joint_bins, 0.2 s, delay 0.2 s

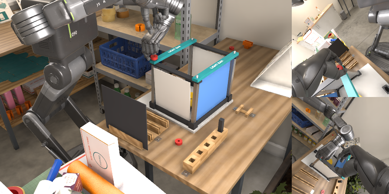R joints 116 38 -93 87 130 -67 -32, 468 -75 1228, 3 9 -100, 16 98 9, 23, tips 15 28 125, 24 66 126, 7 66 126, -10 40 66, -22 39 59. L joints 87 26 -77 89 115 -79 -52, 414 8 1068, -1 1 -100, 42 91 1, 7, tips 22 -31 124, 16 -62 125, 7 -44 66, -10 -41 59, -22 -41 53. Torso joints 338. Base. Camera 918 -1007 1629, -39 73 -56, 90 44 -5

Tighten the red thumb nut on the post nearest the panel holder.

128 128 128 128 128 128 128 61 128 128 128 128 128 128 128 128 128 128 128 128 128 128 128 128 128 128 128 128 128 128 30 128 128 128 128 128 128 128 128 129 128 129 129 128 128 129 128 128 128 128
